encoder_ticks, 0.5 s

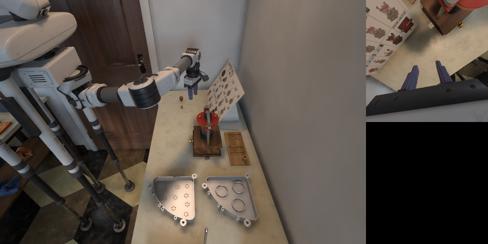R joints 29 103 -90 96 -77 89 97, 738 179 224, 0 -1 -100, -51 -86 1, 44. Torso joints 667. Base. Camera 720 -667 786, -4 74 -67, 100 1 -5
2374,3221,1021,3136,1172,3060,3157,44,667,0,0,2048

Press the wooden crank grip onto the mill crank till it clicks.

2213,3157,972,3103,1112,3020,2928,44,667,0,0,2048
